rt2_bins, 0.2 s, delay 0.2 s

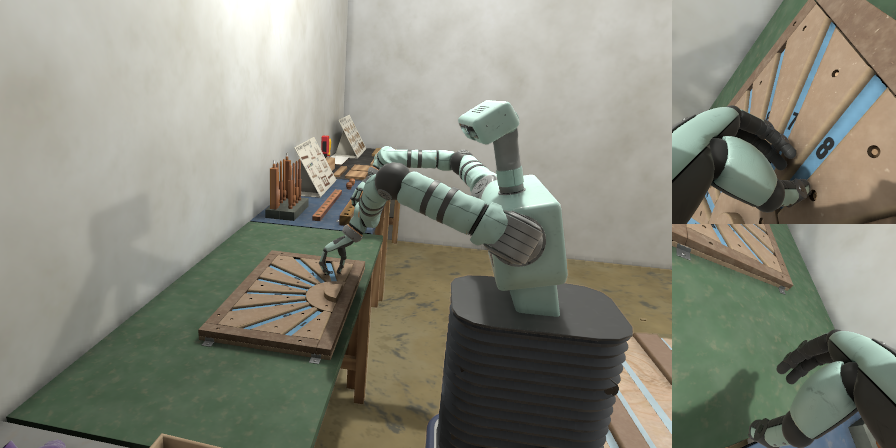R 543 -465 123, 0 0 -100, 76 65 0, 49, tips 12 9 104, 18 71 105, 3 70 105. L 567 -26 36, -4 16 -99, -94 -33 -1, 22, tips 13 -23 104, 18 -58 105, 3 -57 105. Base. Camera 307 1276 638, 18 -93 -32, -98 -21 4

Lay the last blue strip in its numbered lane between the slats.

0 128 128 128 128 128 128 98 128 128 128 128 128 128 128 128 128 120 128 150 121 127 128 122 127 138 128 127 118 127 128 119 128 128 128 128
